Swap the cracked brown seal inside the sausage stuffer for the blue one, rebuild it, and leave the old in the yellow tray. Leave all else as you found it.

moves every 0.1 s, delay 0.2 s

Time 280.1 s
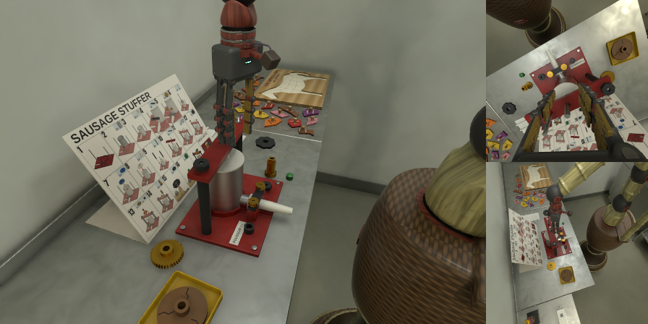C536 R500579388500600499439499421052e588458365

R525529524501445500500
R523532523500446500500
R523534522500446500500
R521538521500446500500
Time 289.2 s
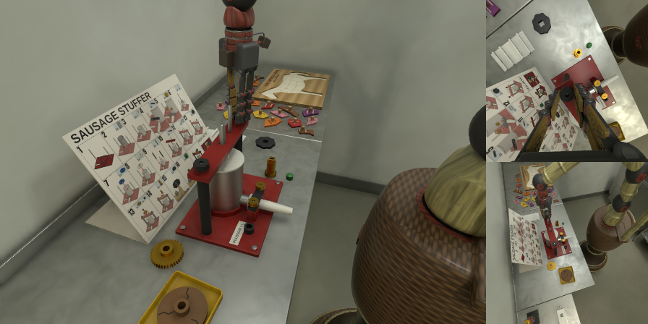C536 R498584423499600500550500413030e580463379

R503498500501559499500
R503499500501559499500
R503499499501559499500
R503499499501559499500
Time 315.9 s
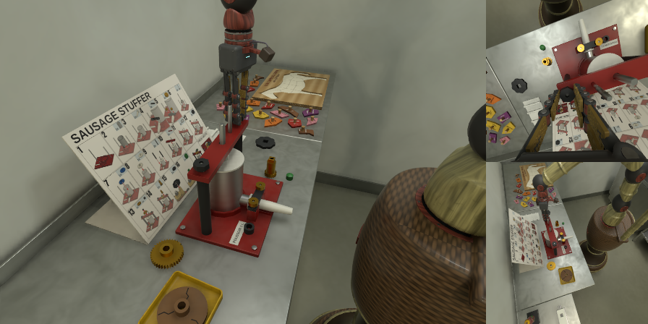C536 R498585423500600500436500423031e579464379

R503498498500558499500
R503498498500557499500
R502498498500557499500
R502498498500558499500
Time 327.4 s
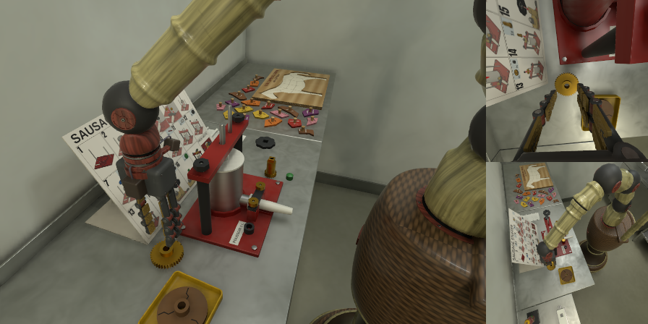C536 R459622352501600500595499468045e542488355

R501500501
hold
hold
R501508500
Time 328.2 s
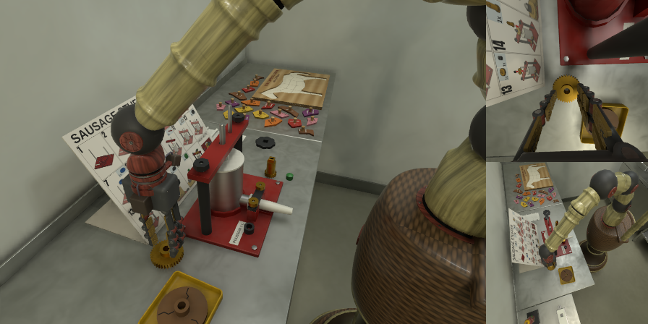C536 R459630352500600500595500470045e540491355

R502502501
hold
hold
R501499500500500500472
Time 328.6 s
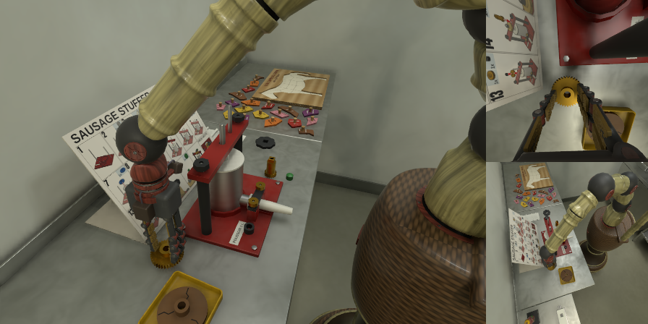C536 R459634352500600499595500469045e538494355

hold
hold
hold
hold
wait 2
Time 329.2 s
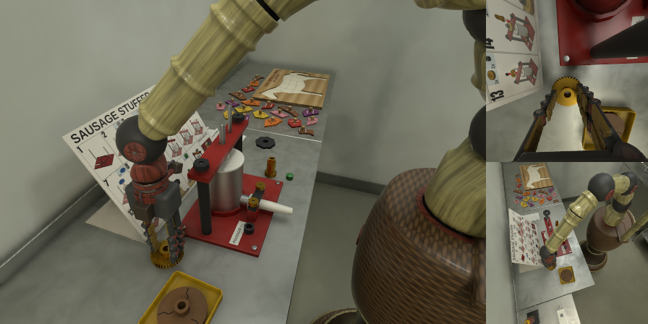C536 R459634352499600500595500469037e538494355

hold
hold
hold
R502497500
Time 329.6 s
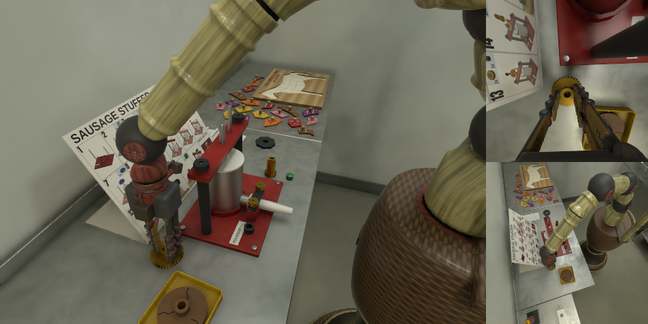C536 R459634352500600500595500469028e538494355

R502487500
R502473500
R500455501
R501443502
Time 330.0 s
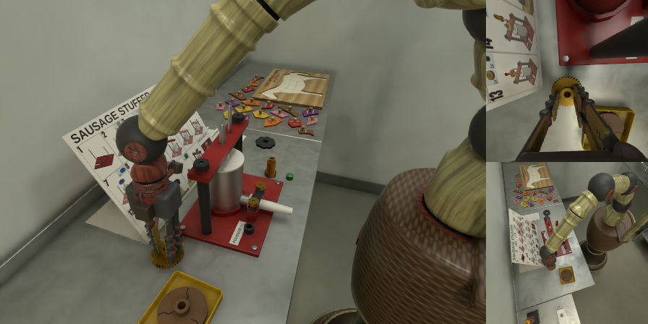C536 R460633352500600500595500469028e538493355

R502439502
R502439503
R503441504
R503440506
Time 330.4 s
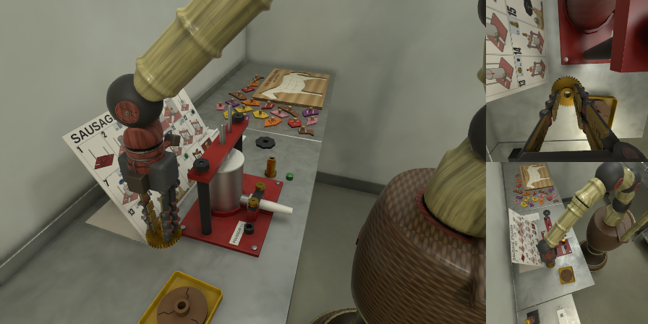C536 R460611353499600499595501469028e549480355

R506440508
R509441512
R513448517
R517455524
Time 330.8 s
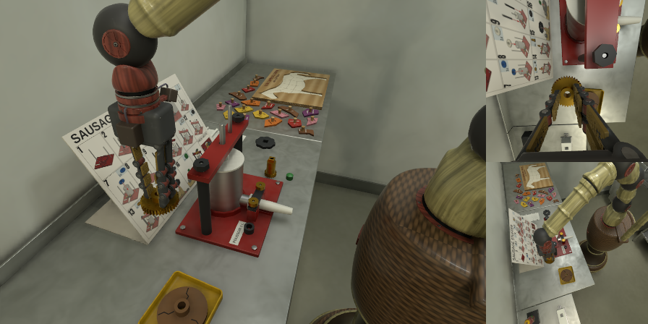C536 R461588355499600499595500469028e558471357

R523464532
R527469538
R531473542
R532475543
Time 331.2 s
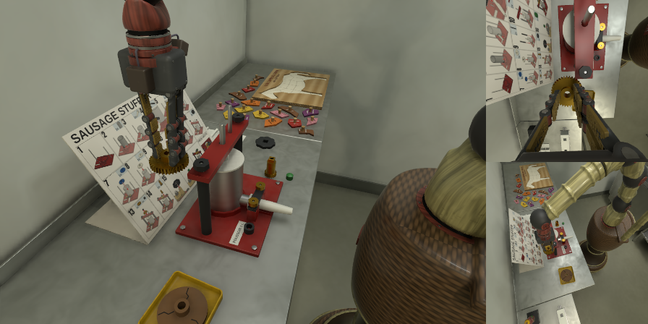C536 R467574364499600499595500469028e566466359

R532478544
R532482544
R529491540
R525502534
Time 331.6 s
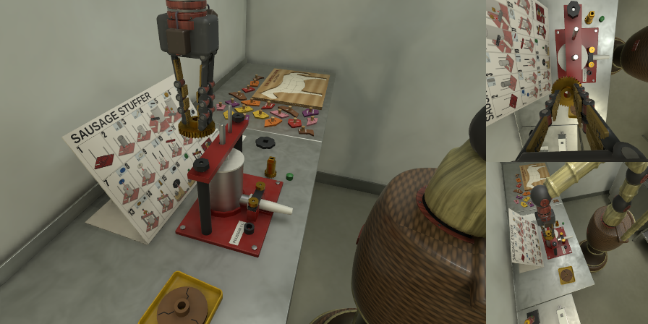C536 R481564383499600499595501469028e581459365

R516513522
R508517510
R503512502
hold
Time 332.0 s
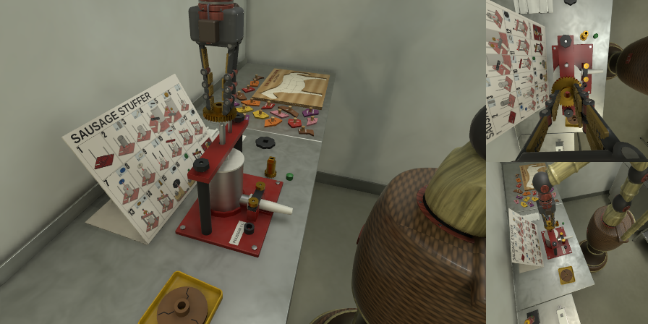C536 R489565394499600499595500469028e584459367

hold
hold
R502497501500501500500
hold
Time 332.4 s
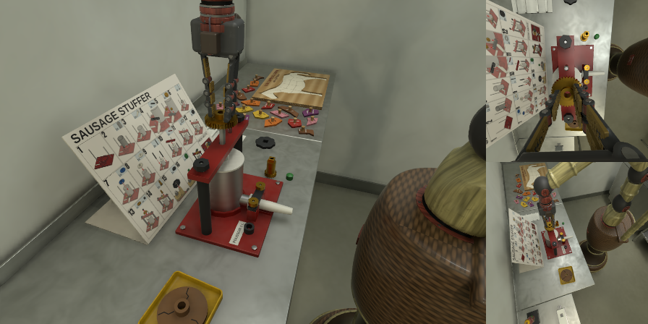C536 R489569395500600500595500469028e583459368

hold
hold
hold
hold
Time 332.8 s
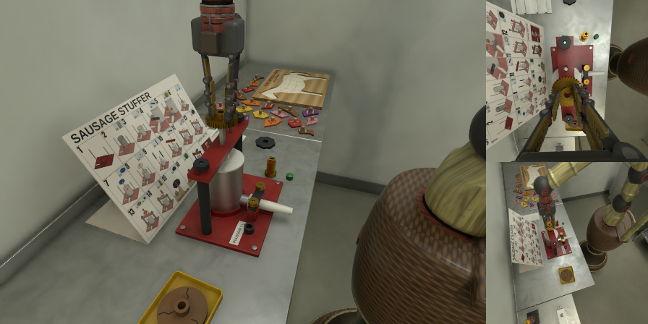C536 R489569395500600500595500469028e583459368

R502498501
R501500501
R501501501
R501502500
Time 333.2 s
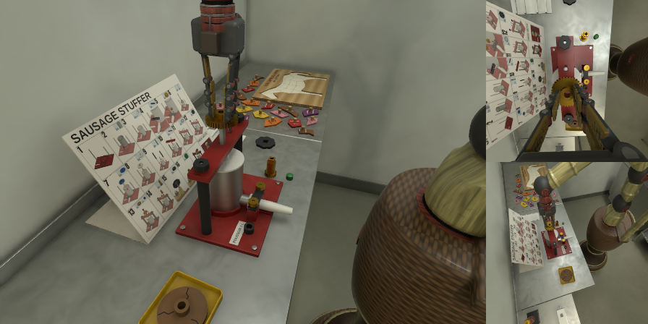C536 R489569395500600500595500469028e583459368

R502501500
R502501500
R502501500
R502501500
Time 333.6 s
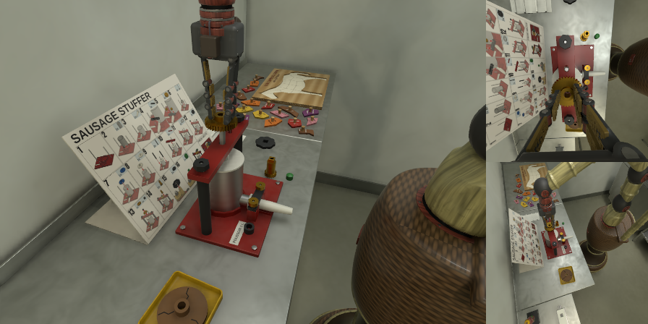C536 R489571395500600500595500469028e582460368

hold
hold
hold
R501505500
